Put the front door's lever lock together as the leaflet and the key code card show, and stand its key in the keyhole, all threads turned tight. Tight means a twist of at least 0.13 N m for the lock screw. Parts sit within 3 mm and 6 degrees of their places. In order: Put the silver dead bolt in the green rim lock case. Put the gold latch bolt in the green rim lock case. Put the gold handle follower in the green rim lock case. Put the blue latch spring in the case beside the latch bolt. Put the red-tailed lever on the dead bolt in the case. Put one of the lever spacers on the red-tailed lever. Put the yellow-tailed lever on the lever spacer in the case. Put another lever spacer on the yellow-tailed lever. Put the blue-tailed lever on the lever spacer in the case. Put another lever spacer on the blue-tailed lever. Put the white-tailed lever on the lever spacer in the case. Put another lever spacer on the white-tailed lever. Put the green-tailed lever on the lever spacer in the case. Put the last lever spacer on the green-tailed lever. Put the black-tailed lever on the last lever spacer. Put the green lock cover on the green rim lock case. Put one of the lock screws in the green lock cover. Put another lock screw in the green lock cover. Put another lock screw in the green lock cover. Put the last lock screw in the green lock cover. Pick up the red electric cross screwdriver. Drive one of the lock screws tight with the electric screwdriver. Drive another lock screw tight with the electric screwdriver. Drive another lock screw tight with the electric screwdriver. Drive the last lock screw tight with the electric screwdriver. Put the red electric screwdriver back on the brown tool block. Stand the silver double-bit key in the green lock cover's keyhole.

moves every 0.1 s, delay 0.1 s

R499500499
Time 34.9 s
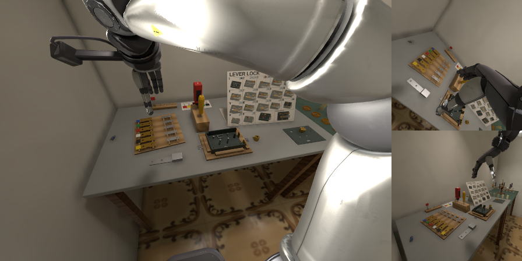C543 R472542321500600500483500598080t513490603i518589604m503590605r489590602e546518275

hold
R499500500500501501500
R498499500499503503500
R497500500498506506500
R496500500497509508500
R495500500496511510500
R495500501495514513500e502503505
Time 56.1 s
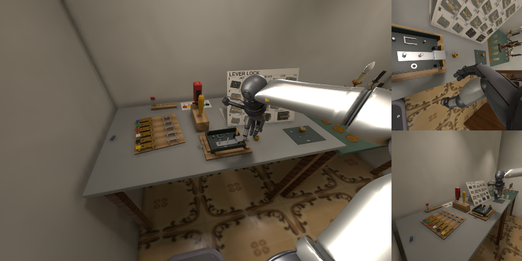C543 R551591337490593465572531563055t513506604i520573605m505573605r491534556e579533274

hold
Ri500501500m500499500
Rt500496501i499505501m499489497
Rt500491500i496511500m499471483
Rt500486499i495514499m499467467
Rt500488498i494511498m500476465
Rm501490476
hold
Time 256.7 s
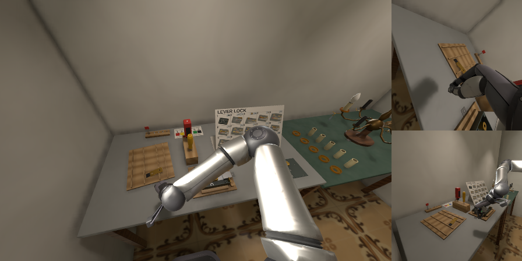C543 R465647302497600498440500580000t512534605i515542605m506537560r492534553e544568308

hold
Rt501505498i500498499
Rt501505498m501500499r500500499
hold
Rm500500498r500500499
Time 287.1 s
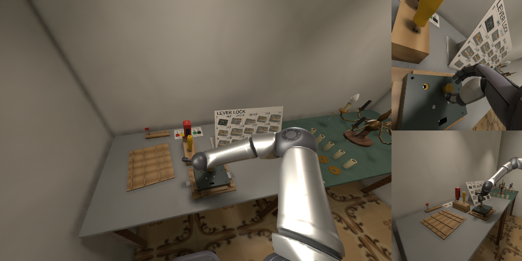C543 R515649341505600498555499583034t513517604i520564605m505563605r492534555e562565304

R443491521501493501500
R436496517501492502500
R434497514501491502500
R434498512501490502500
R439495519501491502500
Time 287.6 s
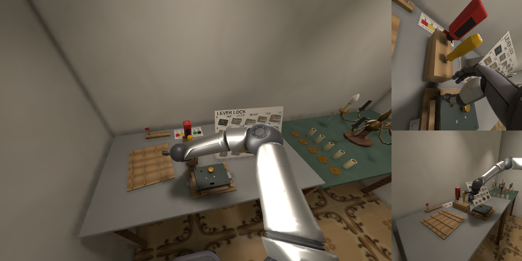C543 R491646349503600499546500589036t513515604i520564606m505564605r492534556e545566308

R448493532501491502500
R461494541501493502500
R475502541501494502500
R487506531501496502500
R495506518
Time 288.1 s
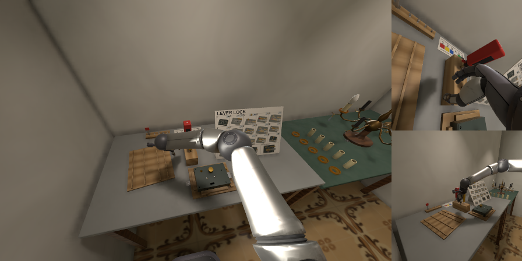C543 R473645362501600499536500593036t513515604i520564606m505564605r492534556e527572308

hold
hold
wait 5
R500500499
hold
hold
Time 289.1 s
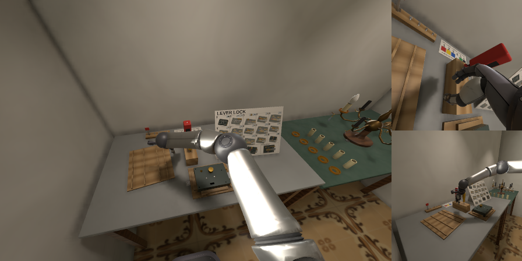C543 R471647367500600500534500594036t513515604i520564606m505564605r492534556e524574308

R500499499
hold
B502500500
B511502500
B523505501
B536507501
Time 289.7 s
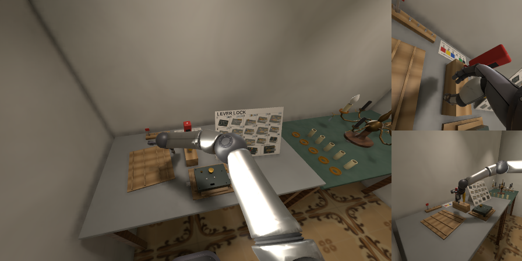C543 R471646367500600501534499594036t513515604i520564606m505564605r492534556e524575309

B546509502
B555511502
B560512502
B561512502
B560512503
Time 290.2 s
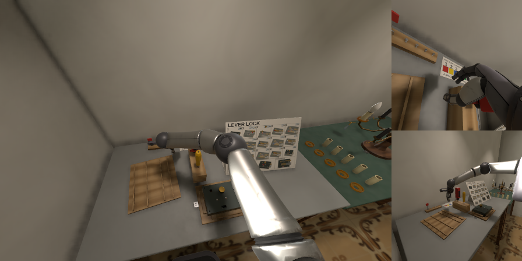C543 R471647367500600500534500594036t513515604i520564606m505564605r492534556e525574305

B557512503
B551511502
B541508501
B530506501
B518504501
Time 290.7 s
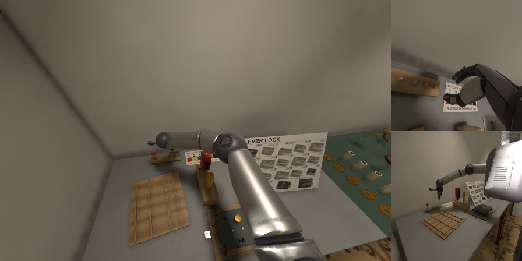C543 R472647366500600500534500594036t513515604i520564606m505564605r492534556e525574307

hold
hold
hold
hold
hold
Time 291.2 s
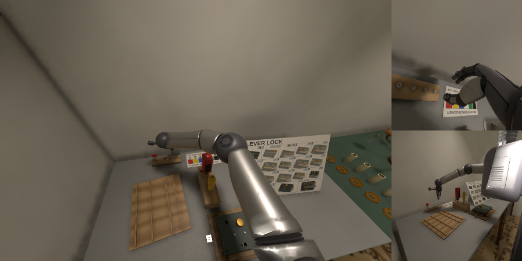C543 R471646367500600500534500594036t513515604i520564606m505564605r492534556e524574309

hold
hold
hold
R501513497t500505500i500494500m500495500
R501527497
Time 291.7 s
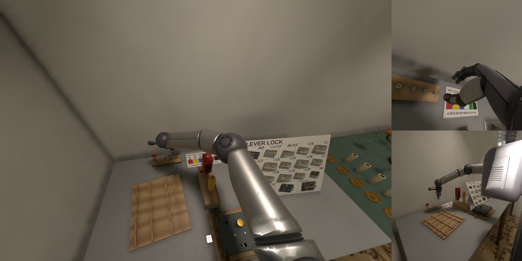C543 R471647367500600500534500594036t513515604i520564606m505564605r492534556e524574308

R501540496t500505500i500494500m500495500
R501540497t500504500i500494500m500495500
R501528497t500504500m500495500
R501514499t500504500
R499503499t500501500m500499500
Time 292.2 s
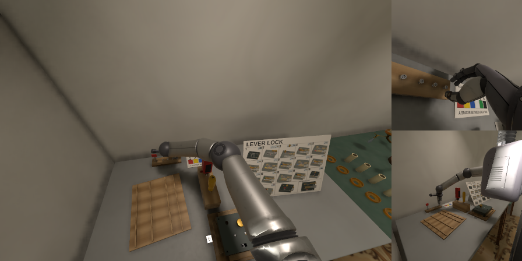C543 R472661366500600500535500594022t513521604i520555606m505556605r492534556e522582307

Rt500507499i499496499m500497499r500500499
Rt500502500i500499500m500499500r500500499
R500499499t500505499i500498499m500497499
Rt500499500i500502500m500501500r500500501
R500501499m500501500r500500501
R499506500
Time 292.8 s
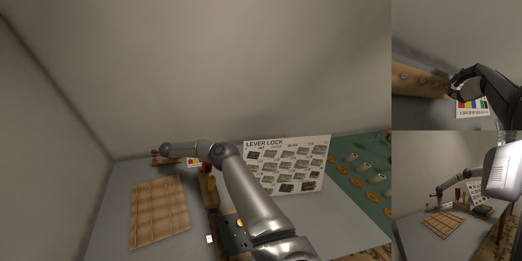C543 R472662366500600500534500594013t513527604i520553605m505553605r492534555e521583307

R499509500
R499510500
R500508500500501500500
R500506499
hold
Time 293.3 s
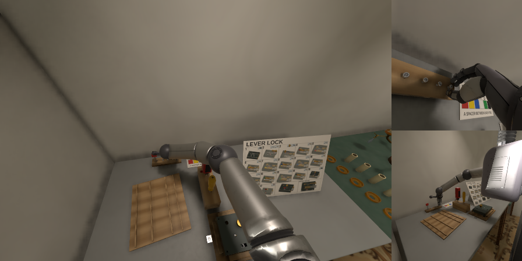C543 R472666366500600500535500594016t513525604i520554605m505554605r492534556e520586307

hold
hold
Rt500503500i500497500m500496500
Rt500504500i500496500
Ri500496500m500495500
Rt500503500i500496500m500495500
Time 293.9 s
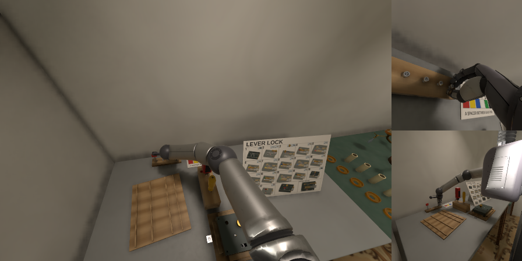C543 R472666366500600500535500594010t513528604i520551605m505551605r492534556e520587307

Rt500503500i500496500m500497500
Rt500499500i501500500m501500500
Rt500503499i500498499m500499499r500500498
Rt500504499m500498499
Rt500504499r500500497
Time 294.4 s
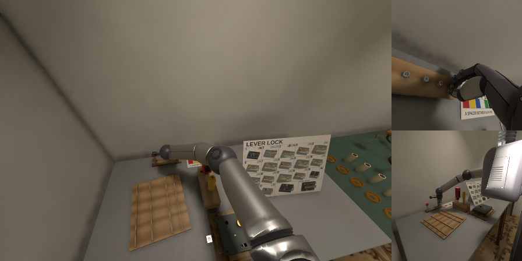C543 R472666366500600500535500594005t513530604i520548605m506547605r492534555e520587307

R499498499
R499495499r500500498
R499492499r500501498
R500489499
R501487499
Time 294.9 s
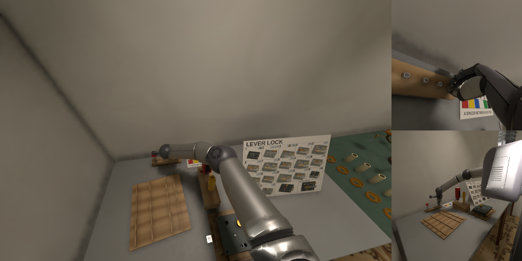C543 R471665366500600500535500594003t513532604i520547605m505546604r492534552e520586307

R500487499
R500490499
hold
hold
hold
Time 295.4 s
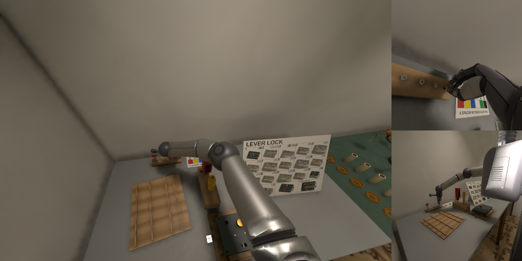C543 R472661366500600500535500594003t513532604i520547605m505546604r492535551e521583307

R500482499
R501464497
R503444492500505500500
R505434485500511500500
R507432473500519500500
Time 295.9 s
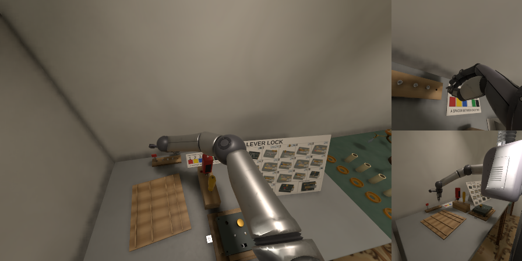C543 R472648364500600500538500592003t513532604i520547605m505546604r492535551e524576308

R508436461500525500500
R509452446499530500500e507469495
R510468435499533499500e504480496
R511487427499535499500e501489497
R513500425499537499500e495486495
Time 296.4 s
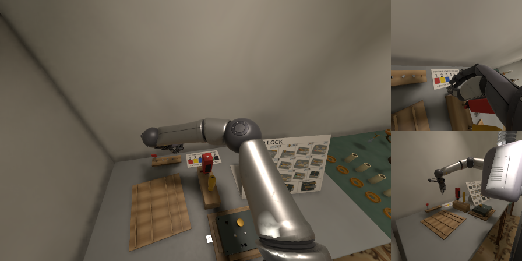C543 R476627348499600500568501574003t513532604i520547605m505546604r492535551e528560307

R518510426500539499500e492482493
R525516428500541499500e497488496
R534519432499542499500e509496500
R543520437499542499500
R552519445499542500500
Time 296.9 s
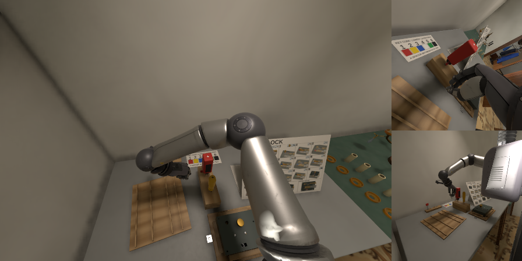C543 R486632314499600501598501519003t513532604i520547605m505546604r492535551e528555305

R558517451499541500500
R564515458499540500500
R568514463499539499500
R571513469499537499500
R573512473499535499500
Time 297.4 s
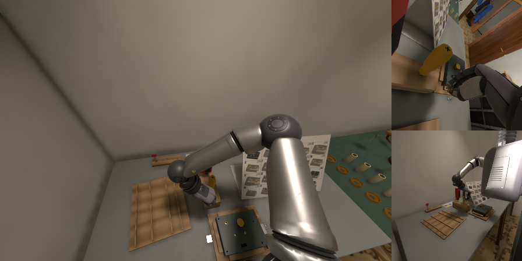C543 R513638295500600501592501460003t513532604i520547605m505546604r492535551e549556305

R573512477499532500500
R573513479499528500500e582517454
R572516481500521500500e577523445
R569520484500514499500e567528441
R555525487
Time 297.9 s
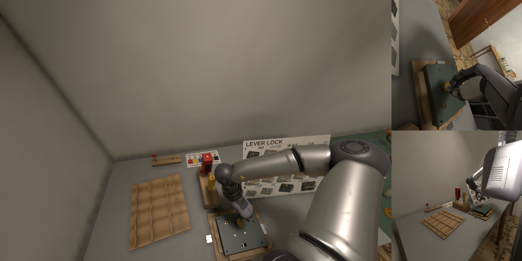C543 R545645286499600500567501426003t513532604i520547605m505546604r492535551e584561289

R539527491
R521520496
R509510499
hold
hold
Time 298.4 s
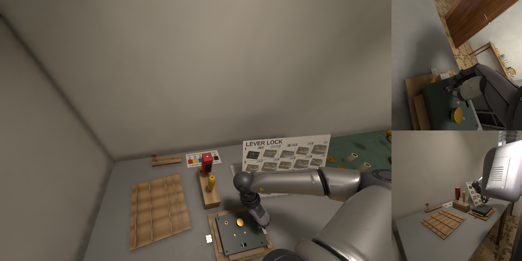C543 R558653283500600500564500424003t513532604i520547605m505546604r492535551e596569275

hold
hold
hold
R498500501
hold
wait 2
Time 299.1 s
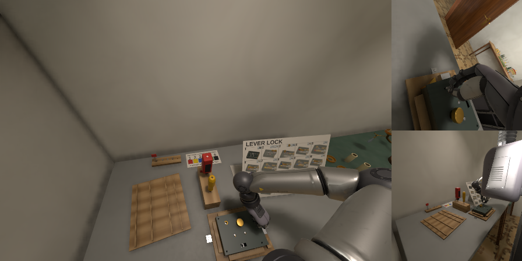C543 R558653284500600500565500424003t513532604i520547605m505546604r492535551e596569276

hold
R500500500
R500501500
R499502500
R499503500
R499503499
R499503498
R499503498
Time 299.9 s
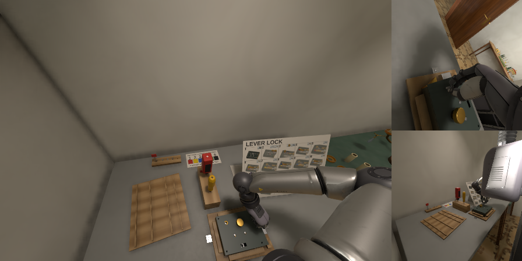C543 R558654284500600500565500424003t513532604i520547605m505546604r492535551e596569277

hold
R499501499
hold
hold
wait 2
R499500500
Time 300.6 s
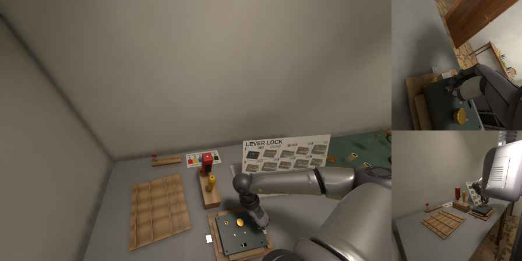C543 R558655283500600500565500424003t513532604i520547605m505546604r492535551e595569277

R498500501
Ri499498500
hold
R499500500
R499501499
R499502499
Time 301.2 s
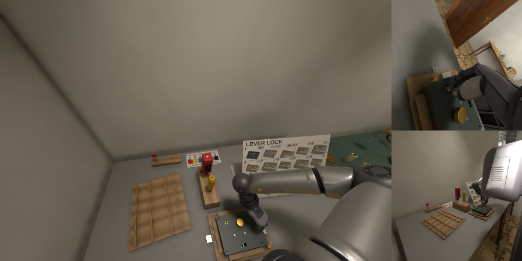C543 R558655283500600500565500424003t513532604i519547605m505546604r492535551e595569278

R499502499
R500502500
R500503500
hold
hold
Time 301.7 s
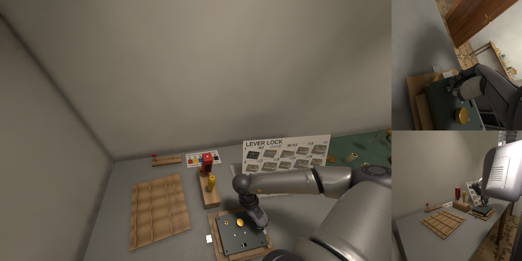C543 R558657283500600500565500424002t513532604i519547605m505546604r492535551e595569278

hold
hold
R499502499
R498504499500501500500
R498505500
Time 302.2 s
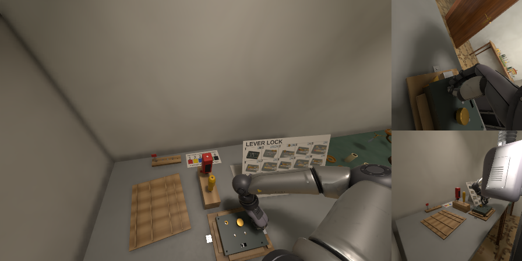C543 R558657283500600500565500424002t513532604i519547605m505546604r492535551e595569278

R499504500
hold
hold
hold
hold
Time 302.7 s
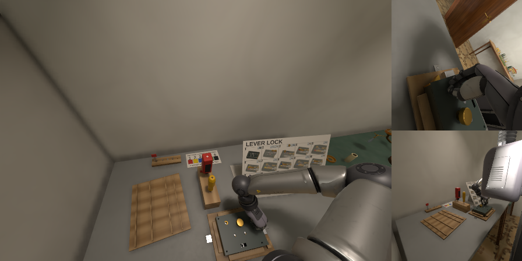C543 R558659283500600500564500423003t513531604i519547605m505546604r492535551e594570279

hold
hold
R499500499
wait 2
Rt500501500i500499500
Rt500501500i500501500
Rt500499500i500502500m500502500
Rt500497500i500504500m500503500
Rt500496500i500505500m500505500
Ri500504500
Rt500497500
Rt500497500i500502500
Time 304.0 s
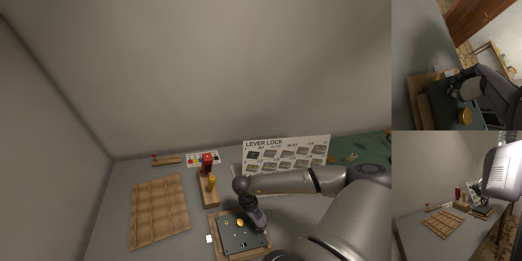C543 R558659283500600500564500423010t513528604i519551605m505550604r492535551e594570279

R499497500
R499492499
R494481501t500501500m500502500r500500501
R484469503t500500501r500499503
R469463507500495500500m500502501
R453463511500487500500r500499503
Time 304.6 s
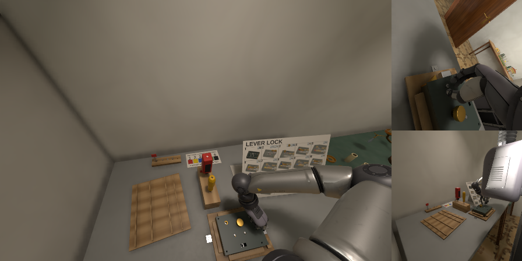C543 R556653283500600500564500423014t513526604i519553605m505552604r492534552e594568278

R440469514499478500500m500501501r500500502
R433475516499473500500e432477551
R429480517499469500500e426484546
R429482518500465501500
R429483519500463501500
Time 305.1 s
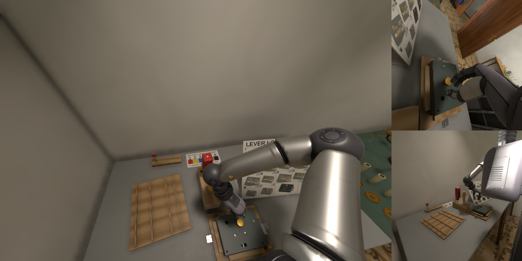C543 R535641289501600500582500442015t513525605i519553605m505553605r492534555e571557297

R431483521500462501500
R434481524500461501500
R439478527500460501500
R446475534500460501500
R455474542501461500500
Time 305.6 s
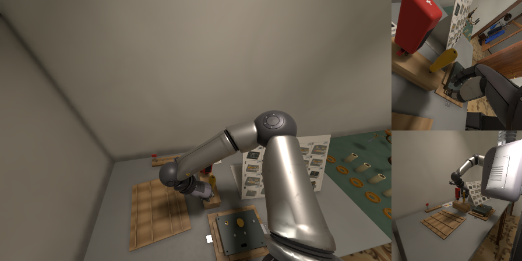C543 R503633300500600499600500502015t513525605i519553605m505553605r492534555e542552305

R463480551501461500500
R469489559501461500500
R472502564500461500500
R473514565500461500500
R473524563501463501500
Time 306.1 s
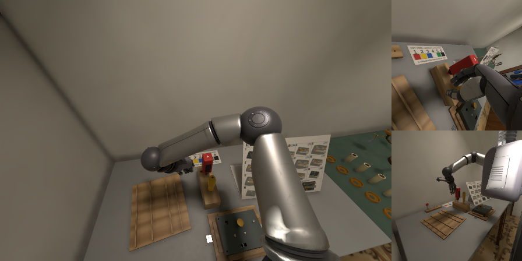C543 R486626322500600499582500557015t513525605i519553605m505553605r492534555e534550304

R472532561501465501500
R472537558501469501500
R472541555501473500500
R473546551501480500500
R475551547
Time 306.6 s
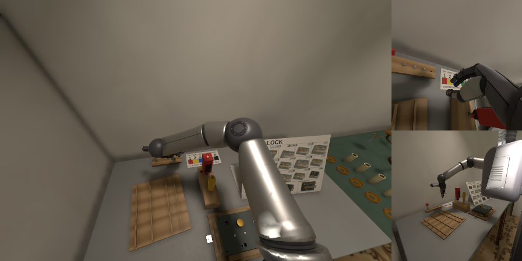C543 R473639348500600499544501590015t513525605i519553605m505553605r492534555e528561307

R479553539
R485551528
R492540516
R498523507
R500509502501500501500
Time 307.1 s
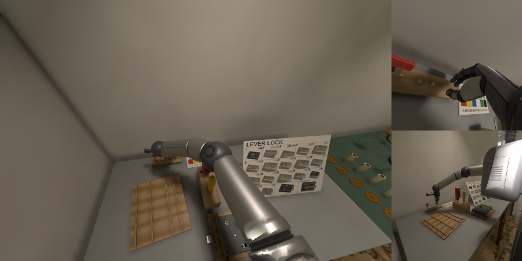C543 R465659363501600498535501594015t513525605i519553605m505553605r492534555e514582305

hold
hold
hold
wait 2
R501499499
hold
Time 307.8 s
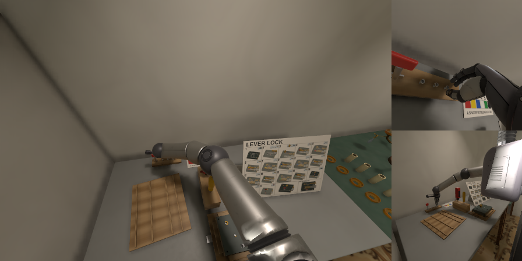C543 R465663365500600499535501594015t513525605i519553605m505553605r492534555e513584305

hold
hold
R499504499
R498508499501500500500
R498510499
R499508500
